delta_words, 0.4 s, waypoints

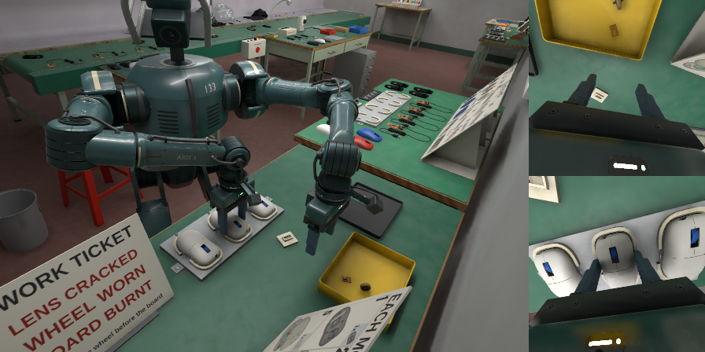R -44 563 588, 0 100 0, -62 0 -78, 58. L 158 495 479, 0 100 0, -62 0 -78, 70. Base. Camera 601, 4 57 82, 100 -7 0

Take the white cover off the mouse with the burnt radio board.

R up 1 open 10 L right 0 tipaway 0 B500500500
